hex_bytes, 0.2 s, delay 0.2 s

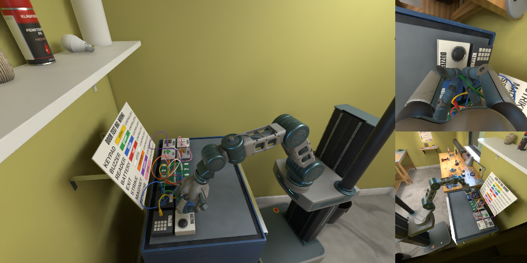R -65 637 422, -43 90 -10, -77 -31 55, 9, tips 0 -13 158, 16 0 158, 0 15 158, -13 0 158. Base. Camera 1676, -1 55 83, 100 1 0

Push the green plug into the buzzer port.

800800800800800800FFF80087479B75E8007438007657548A4800740800800800
